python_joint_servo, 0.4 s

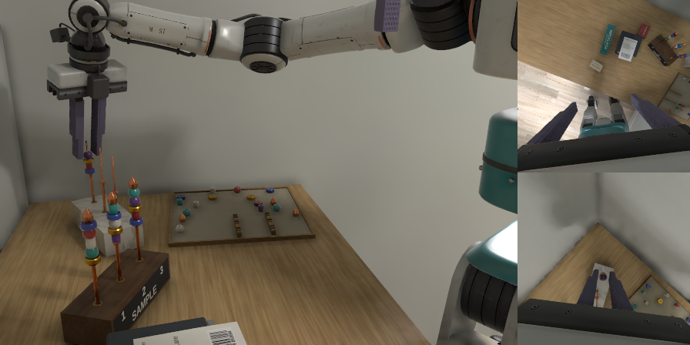R joints 48 70 -23 54 -130 95 -123, 406 -745 152, 1 -26 -97, -100 -6 0, 25. L joints 130 2 -92 77 -50 98 -103, 369 -51 403, 0 0 -100, 0 -100 0, 128. Torso joints 383. Base. Camera 770 158 416, -63 -71 -32, -75 66 0
right.servo_j([0.846, 1.217, -0.406, 0.939, -2.273, 1.658, -2.140])
right.gripper.move(0.025)
left.servo_j([2.275, 0.039, -1.610, 1.344, -0.880, 1.710, -1.799])
left.gripper.move(0.128)
torso.move(0.383)
base.move(0.000, 0.000, 0.000)

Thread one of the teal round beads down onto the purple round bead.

right.servo_j([0.900, 1.220, -0.417, 0.940, -2.289, 1.696, -2.152])
right.gripper.move(0.030)
